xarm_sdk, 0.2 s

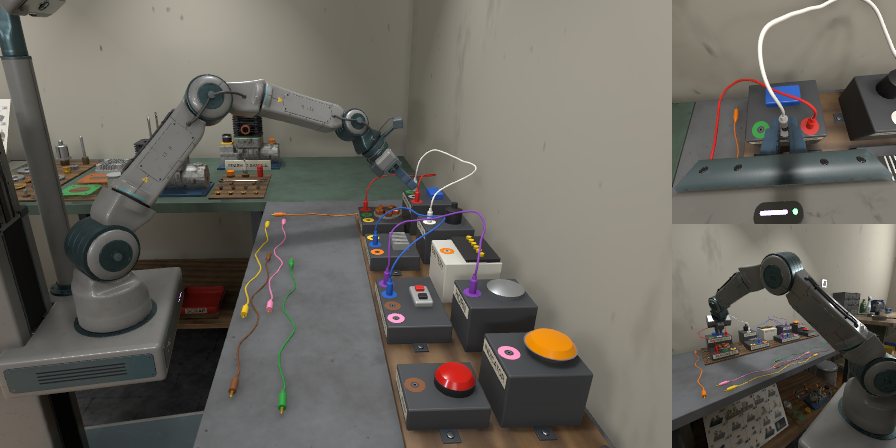R 783 186 133, 71 -11 -70, -15 -99 1, 10. Camera 366 -942 495, 17 91 -37, 98 -19 0
arm.set_servo_cartesian([782.9, 185.8, 133.5, 179.5, -46.0, -8.2])
arm.set_gripper_position(81)

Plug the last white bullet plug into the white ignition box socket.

arm.set_servo_cartesian([782.9, 186.1, 124.7, 179.5, -46.0, -8.2])
arm.set_gripper_position(0)
